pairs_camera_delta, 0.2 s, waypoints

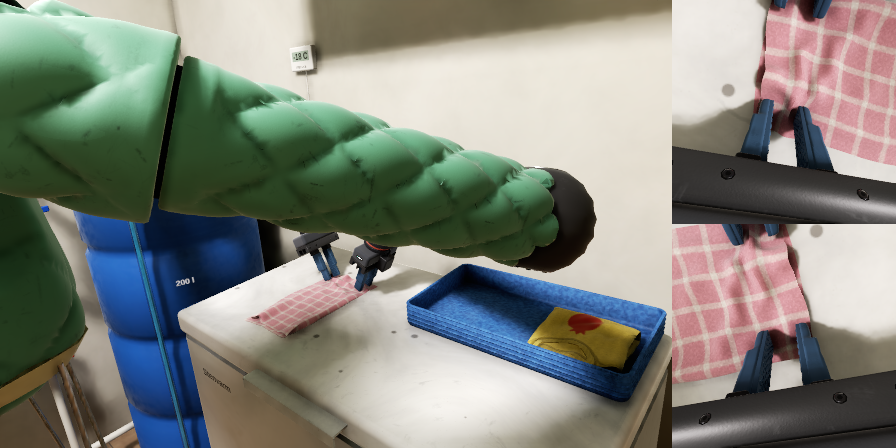R 68 142 1119, -22 78 58, 70 -29 65, 24. L -13 128 1189, 40 92 -2, -69 29 -66, 21. Base. Camera 504, -10 -95 -31

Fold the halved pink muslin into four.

R: position x=-2 y=+4 z=-1 rotation rx=-0.2 ry=+0.0 rz=+0.1 grip=-3 | L: position x=-2 y=+4 z=+0 rotation rx=-0.1 ry=+0.0 rz=+0.1 grip=-3 | base forward=+0 left=+0 turn_left=+0.0
